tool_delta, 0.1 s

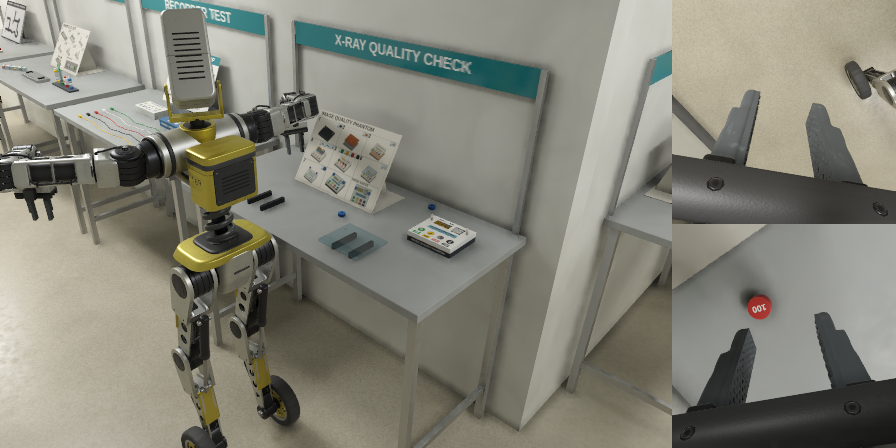R -166 901 2222, 8 99 -15, -89 0 -46, 47. L -928 869 1584, 0 100 0, 100 0 2, 38. Base. Camera 984, 0 49 87, 100 0 0

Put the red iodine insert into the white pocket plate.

R500480506502500485500 L500500500
